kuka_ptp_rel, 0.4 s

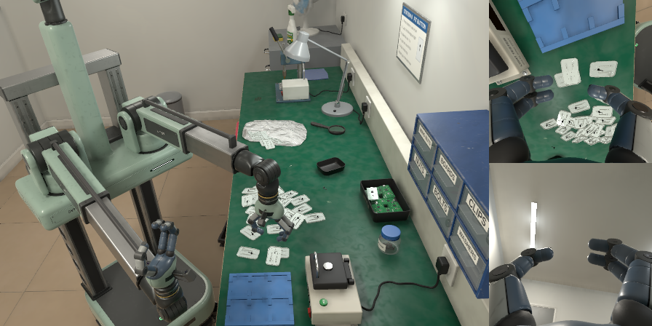R joints 1 73 258 0 107 -62, 699 -176 1164, 0 0 100, -47 88 0, 47, tips 0 -32 130, 12 31 130, -12 32 130. L joints 3 89 197 0 -90 20, 666 206 865, 0 0 -100, -92 -40 0, 46, tips 0 32 130, 12 -31 131, -12 -31 131. Torso joints 607. Camera 1337 -422 1738, -65 53 -54, 67 73 -9

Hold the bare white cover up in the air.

R: GRIP(47.1)
L: PTP_REL {A1 0.47, A2 -3.96, A3 4.5, A4 0.09, A5 3.81, A6 1.86}
L: GRIP(46.0)
